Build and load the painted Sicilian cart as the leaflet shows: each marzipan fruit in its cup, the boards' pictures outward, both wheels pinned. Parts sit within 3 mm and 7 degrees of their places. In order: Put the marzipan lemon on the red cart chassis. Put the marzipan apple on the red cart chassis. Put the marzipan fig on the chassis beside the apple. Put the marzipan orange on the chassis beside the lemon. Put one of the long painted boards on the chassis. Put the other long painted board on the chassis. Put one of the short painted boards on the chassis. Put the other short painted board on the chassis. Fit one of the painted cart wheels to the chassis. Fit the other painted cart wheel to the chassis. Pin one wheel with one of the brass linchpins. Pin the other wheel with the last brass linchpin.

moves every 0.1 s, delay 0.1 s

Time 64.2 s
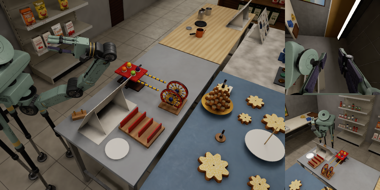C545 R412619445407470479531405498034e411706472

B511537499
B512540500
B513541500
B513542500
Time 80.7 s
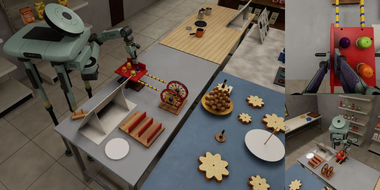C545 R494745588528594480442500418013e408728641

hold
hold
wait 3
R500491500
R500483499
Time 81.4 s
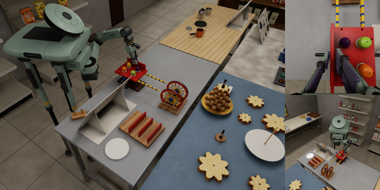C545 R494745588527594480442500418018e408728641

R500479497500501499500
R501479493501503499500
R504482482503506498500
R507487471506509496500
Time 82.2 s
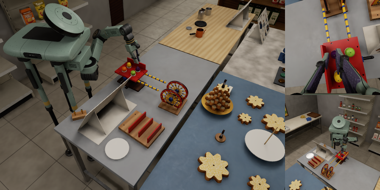C545 R499732568533593486425517437020e426714635

R517497447511526491500
R519499447510527492500
R521500447509527493500e549495476
R522501448508526493500e554506474
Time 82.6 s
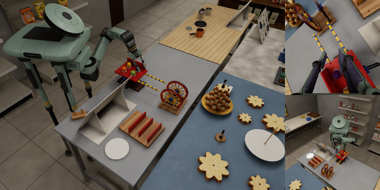C545 R507731545539591487410535474034e446708625

R522503449506525493500
R522504448505525494500
R518505448504522494500e541507469
R513506447503518495500e543513466
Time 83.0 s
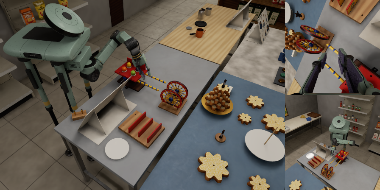C545 R516732522541589481411544512034e465710612

R504507451501511497500e533507468
R495506454499506499500
R489505455e522500469
R486504458499501500500e524505467
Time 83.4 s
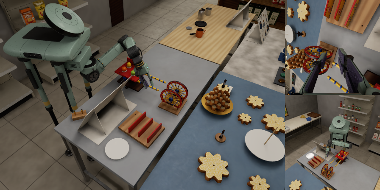C545 R516735502541588476415546525034e478711598

R489503468e517503474
R492502479
R496501490
hold
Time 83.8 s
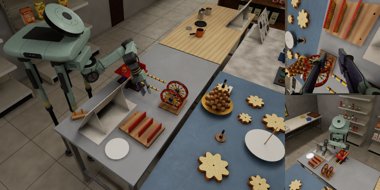C545 R512736489541588476415546526034e482711589

hold
hold
R499502499500501501500
R496510493501504505500e503502496
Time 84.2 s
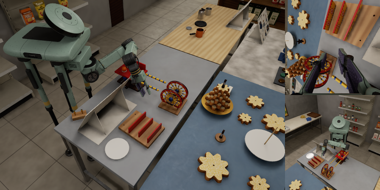C545 R512736489540588475415546526034e483711589

R491522482502510512500e506501489
R485534471502516519500e510502480
R480541463501520525500e513505474
R477541459498520527500e513505470
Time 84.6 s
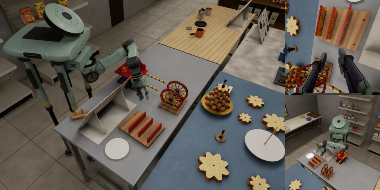C545 R507747480517595473413527542034e487712581

R479533460495517525500e511505471
R483525464493514521500e509504474
R489517473494509515500e506504481
R495509484496505508500e503502489
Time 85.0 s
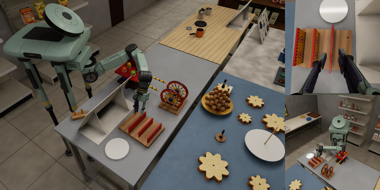C545 R499760464478592468420502560034e490714570

R498503494e501501497
R500500499499500501500e500500501
hold
hold
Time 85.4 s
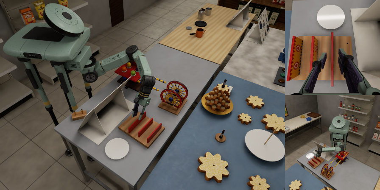C545 R498761461472590466422500562034e491714569

R500507500
R500514500
R500519500
R500521500
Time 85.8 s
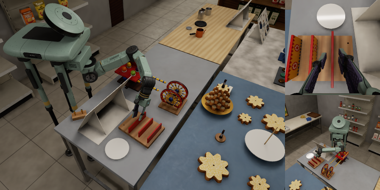C545 R498765461472590466422500562034e492716569

R500519500499500499500
R500515500
R500509500
hold
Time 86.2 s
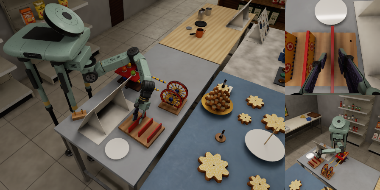C545 R498773461473590465422501562034e492719570

hold
R500499500500500500466
hold
R500500500
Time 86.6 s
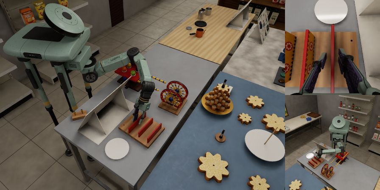C545 R498773461473590465422501562030e492719570

hold
hold
hold
hold
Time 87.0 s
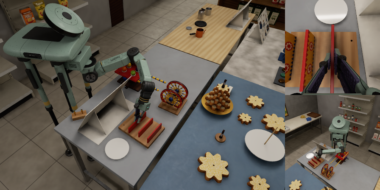C545 R498773461473590465422501562008e492719570

hold
hold
hold
hold
